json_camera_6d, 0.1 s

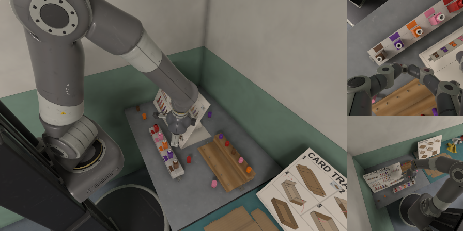R 11 101 814, -7 64 77, 19 -75 64, 8, tips 0 -18 175, 30 94 176, 0 14 178, -30 95 176. Base. Camera 831, -3 -70 -72
{"arm": {"position": [0.011, 0.101, 0.814], "rotation": [-0.979, -0.190, 0.069, 0.190, -0.748, 0.636], "gripper": 0.008, "thumb": [0.000, -0.018, 0.175], "index": [0.030, 0.094, 0.176], "middle": [0.000, 0.014, 0.178], "ring": [-0.030, 0.095, 0.176]}, "base": [0.000, 0.000, 0.000]}

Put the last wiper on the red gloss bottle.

{"arm": {"position": [-0.024, 0.077, 0.851], "rotation": [-0.979, -0.193, 0.063, 0.189, -0.750, 0.634], "gripper": 0.000, "thumb": [0.000, -0.009, 0.172], "index": [0.030, 0.094, 0.177], "middle": [0.000, 0.000, 0.172], "ring": [-0.030, 0.095, 0.176]}, "base": [0.000, 0.000, 0.000]}
